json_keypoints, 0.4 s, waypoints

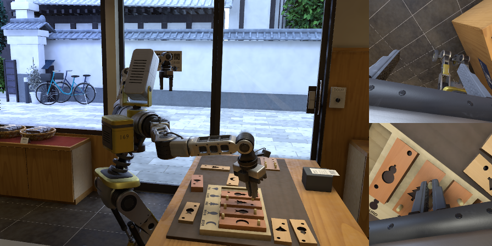R 163 -715 932, 29 4 -96, 13 -99 0, 9. L 432 377 1220, 0 0 -100, 0 -100 0, 110. Base. Camera -669 -1504 1403, 55 82 -19, 83 -55 2
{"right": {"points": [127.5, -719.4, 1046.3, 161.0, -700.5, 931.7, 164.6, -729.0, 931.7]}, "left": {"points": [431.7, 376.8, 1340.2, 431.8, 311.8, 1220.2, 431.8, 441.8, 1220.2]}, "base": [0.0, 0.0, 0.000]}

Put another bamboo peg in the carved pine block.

{"right": {"points": [126.8, -719.2, 1024.5, 160.9, -704.6, 910.0, 163.5, -724.4, 909.9]}, "left": {"points": [431.7, 376.7, 1340.3, 431.8, 311.8, 1220.2, 431.7, 441.8, 1220.3]}, "base": [-0.3, 0.0, 0.000]}
